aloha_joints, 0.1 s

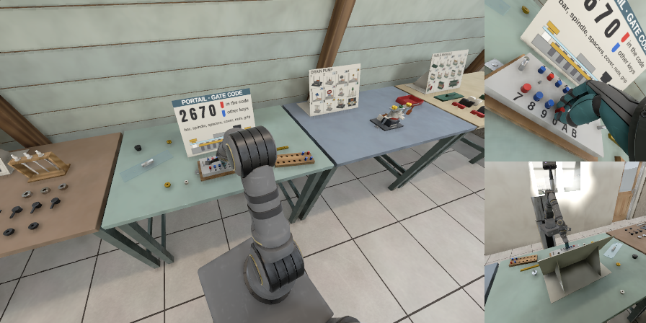R joints 6 29 -3 109 -57 8 69, 549 -83 51, 1 0 -100, 93 -37 1, 7, tips 13 30 105, 20 50 106, 5 50 106. Torso joints 517. Base. Camera 9 119 688, 59 -33 -74, -49 -87 0
[0.104, 0.513, -0.046, 1.909, -1.004, 0.148, 1.204, 0.09, 0.013, 0.030, 0.105, 0.020, 0.050, 0.106, 0.005, 0.050, 0.106, 0.517, 0.000, 0.000, 0.000]

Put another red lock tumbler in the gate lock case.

[0.111, 0.507, -0.039, 1.912, -1.000, 0.151, 1.197, 0.14, 0.013, 0.029, 0.105, 0.020, 0.053, 0.106, 0.005, 0.053, 0.106, 0.517, 0.000, 0.000, 0.000]
